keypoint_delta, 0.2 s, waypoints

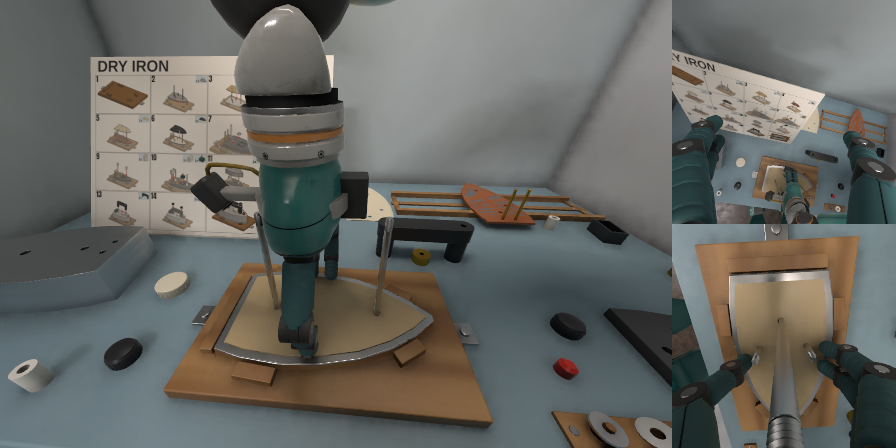R -21 185 152, 2 100 2, 8 -2 100, 71, tips 0 -43 145, 12 46 147, -12 45 147. L -122 -177 326, 9 86 50, 98 -16 10, 126, tips 0 75 145, 12 -74 147, -12 -74 147. Base. Head -8 32. Camera 225, 0 53 85, 100 0 0

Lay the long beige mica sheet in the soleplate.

R500501500500500493501500507t500494500i500501500m500503500 L500500500 E500500
